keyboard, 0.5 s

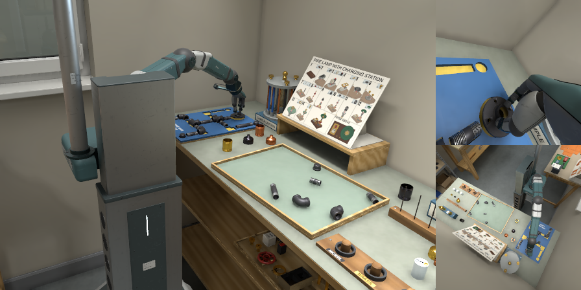R 127 700 1960, 2 100 -4, 56 2 83, 14, tips 14 24 124, 15 63 125, 6 45 63. Base. Camera 743, 1 41 91, 100 -3 0

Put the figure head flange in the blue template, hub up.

> a2 f7 w3 x14
